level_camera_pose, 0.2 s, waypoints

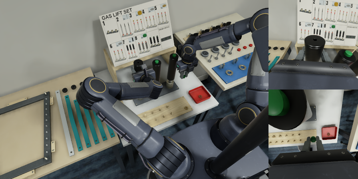R 242 847 707, 0 100 0, 92 0 40, 19. L -23 766 706, -33 29 90, 94 0 35, 50. Base. Camera 1051, -4 81 59, 100 5 0
R560712427500600500592500540019 L494691427467529590594500535050 B500500500

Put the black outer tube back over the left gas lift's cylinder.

R551702425500600500592500540000 L494698427467530590594500535040
